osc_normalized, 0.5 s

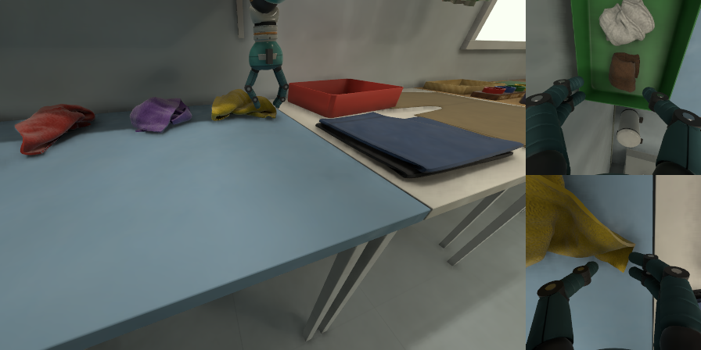R 702 -233 47, 2 -5 -100, -14 -99 5, 42, tips 0 -30 145, 12 29 147, -12 29 147. L 385 470 160, 8 21 -97, -1 -98 -21, 81, tips 0 50 145, 12 -48 147, -12 -48 147. Base. Head -20 35. Camera 182 -30 175, 77 -28 -58, -34 -94 0

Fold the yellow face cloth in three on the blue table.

[-0.001, 0.003, -0.005, 0.000, -0.003, -0.002, 0.38, 0.000, 0.017, -0.008, 0.000, -0.014, -0.003, 0.000, -0.013, -0.003, 0.000, 0.000, 0.000, 0.000, 0.000, 0.000, -0.28, 0.000, 0.000, 0.000, 0.000, 0.000, 0.000, 0.000, 0.000, 0.000, 0.000, 0.000, 0.000, 0.000, 0.000]
